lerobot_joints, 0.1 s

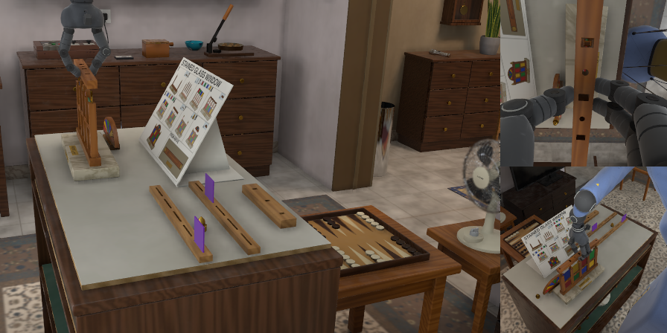R joints 124 25 -108 127 -69 23 13, 560 -25 278, -1 0 -100, -100 1 1, 20, tips 0 -22 176, 15 21 178, -15 21 178. Torso joints 686. Base. Camera 349 -1748 610, 36 87 -34, 93 -37 4
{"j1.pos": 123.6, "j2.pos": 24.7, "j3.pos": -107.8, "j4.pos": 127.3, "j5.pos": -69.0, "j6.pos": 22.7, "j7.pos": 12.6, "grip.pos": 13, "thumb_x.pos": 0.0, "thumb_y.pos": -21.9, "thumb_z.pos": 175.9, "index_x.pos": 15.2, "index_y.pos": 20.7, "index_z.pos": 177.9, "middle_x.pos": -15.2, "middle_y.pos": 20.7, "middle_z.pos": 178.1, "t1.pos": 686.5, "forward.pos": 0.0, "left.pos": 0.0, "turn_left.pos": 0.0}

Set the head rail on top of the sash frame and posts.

{"j1.pos": 123.2, "j2.pos": 24.4, "j3.pos": -107.9, "j4.pos": 126.7, "j5.pos": -69.0, "j6.pos": 23.5, "j7.pos": 12.3, "grip.pos": 4, "thumb_x.pos": 0.0, "thumb_y.pos": -4.2, "thumb_z.pos": 168.7, "index_x.pos": 15.2, "index_y.pos": 5.8, "index_z.pos": 172.8, "middle_x.pos": -15.2, "middle_y.pos": 4.8, "middle_z.pos": 172.2, "t1.pos": 686.5, "forward.pos": 0.0, "left.pos": 0.0, "turn_left.pos": 0.0}
